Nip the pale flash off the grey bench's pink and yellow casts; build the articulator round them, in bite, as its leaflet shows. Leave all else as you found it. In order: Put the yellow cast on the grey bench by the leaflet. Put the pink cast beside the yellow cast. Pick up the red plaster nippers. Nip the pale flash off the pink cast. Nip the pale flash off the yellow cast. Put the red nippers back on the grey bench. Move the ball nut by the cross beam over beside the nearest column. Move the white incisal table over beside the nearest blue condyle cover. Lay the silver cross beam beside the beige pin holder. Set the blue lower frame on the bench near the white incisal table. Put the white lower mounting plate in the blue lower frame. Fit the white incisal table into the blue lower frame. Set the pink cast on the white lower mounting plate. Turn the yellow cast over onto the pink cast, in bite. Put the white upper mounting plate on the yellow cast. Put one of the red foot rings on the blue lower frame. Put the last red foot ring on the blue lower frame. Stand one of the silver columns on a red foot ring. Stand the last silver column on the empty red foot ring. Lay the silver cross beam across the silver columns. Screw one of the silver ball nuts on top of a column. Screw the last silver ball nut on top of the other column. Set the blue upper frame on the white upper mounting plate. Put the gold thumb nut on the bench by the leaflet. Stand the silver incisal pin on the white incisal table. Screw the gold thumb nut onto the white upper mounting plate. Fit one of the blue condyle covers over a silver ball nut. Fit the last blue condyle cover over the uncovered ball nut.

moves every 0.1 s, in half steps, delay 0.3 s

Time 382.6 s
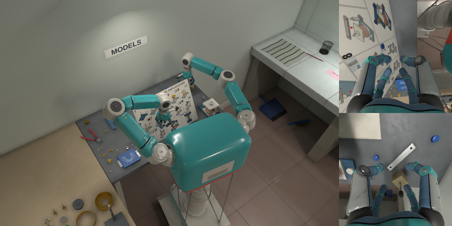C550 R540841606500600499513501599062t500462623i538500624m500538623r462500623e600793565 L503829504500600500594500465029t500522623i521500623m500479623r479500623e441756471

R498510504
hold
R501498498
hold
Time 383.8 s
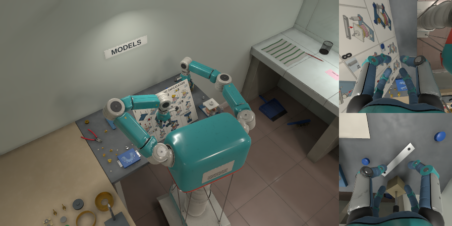C550 R539850608500600500514500599058t500467625i544500624m500539623r456500623e597798565 L503829504500600500594500465029t500522623i521500623m500479623r479500623e441756471

Rt500511495i507500499r493500499
Rt500509496i507500499r493500499
Rt500508496i507500499
Rt500508496r496500500
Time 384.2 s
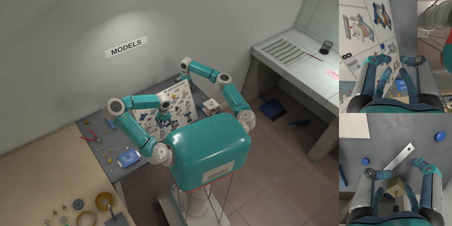C550 R539850608500600500514500599043t500483619i551500624m500539623r448500624e597798565 L503829504500600500594500465029t500522623i521500623m500479623r479500623e441756471

Rt500507497i504500500
Rt500504501i501500501
Rt500505499i503500500r498500500
Rt500506498i504500500r498500500
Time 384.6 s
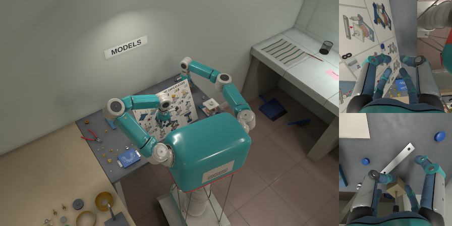C550 R539850608500600500514500599032t500494614i559500623m500539623r442500623e597798565 L503829504500600500594500465029t500522623i521500623m500479623r479500623e441756471

Rt500508493i504500499r498500500
Rt500508493i504500499r498500500
Rt500508494i503500500r498500500
Rt500506495r498500500
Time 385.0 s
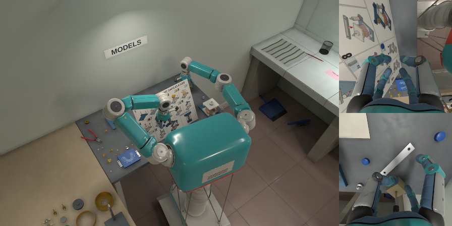C550 R539850608500600500514500599025t500501613i562500624m500539623r440500623e597798565 L503829504500600500594500465029t500522623i521500623m500479623r479500623e441756471

Rt500506495i502500500r498500500
Rt500506495i503500500r498500500
Rt500506495i503500499r498500500
Rt500506494i503500499r498500500
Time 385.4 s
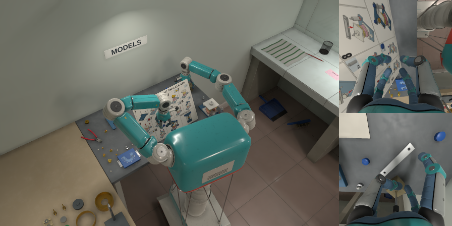C550 R539850608500600500514500599015t500510605i567500623m500539623r438500623e597798565 L503829504500600500594500465029t500522623i521500623m500479623r479500623e441756471

Rt500506491i503500499r498500500
Rt500506488r498500500
R499498497t500504489i506500499r494500499
R494506494i506500499r494500499
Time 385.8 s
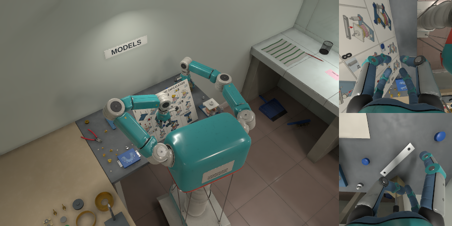C550 R539850608500600500514500599008t500518599i570500623m500539623r435500623e597798565 L503829504500600500594500465029t500522623i521500623m500479623r479500623e441756471

R491518491i506500498r494500499
R490526490500498500500r494500499
R488530489r494500499
R491534491r495500499
